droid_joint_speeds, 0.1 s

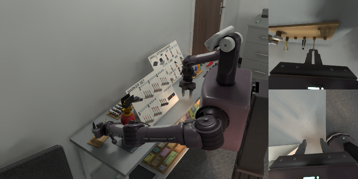R joints 106 94 -130 87 -66 0 8, 323 -581 47, -1 0 -100, -96 26 1, 48. L joints 76 7 -122 50 -4 -20 -64, 761 0 70, 80 -28 -53, 32 95 -1, 8. Torso joints 726. Base. Camera 23 903 1084, 37 -75 -54, -91 -40 -7

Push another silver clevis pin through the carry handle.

[0.00, 0.00, 0.00, 0.00, 0.00, 0.00, 0.00, 0.57, 0.20, 0.17, 0.08, 0.34, -0.14, -0.09, 0.01, 1.00, 0.000, 0.000, 0.000, 0.00]
